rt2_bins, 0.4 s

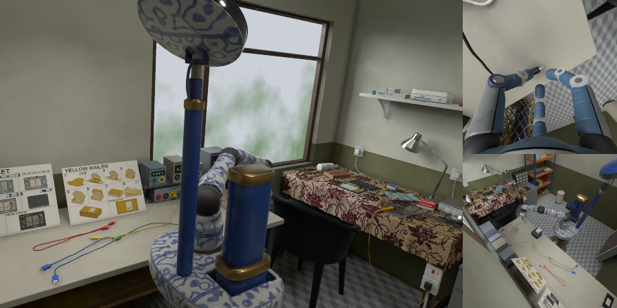R 336 -573 57, -2 -6 -100, -91 -41 4, 24, tips 0 -20 146, 17 10 147, -17 10 147. Base. Camera -876 666 818, 75 -61 -26, -61 -79 9

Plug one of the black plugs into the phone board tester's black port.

0 127 134 110 129 126 125 211 128 128 128 128 128 128 128 128 128 128 128 128
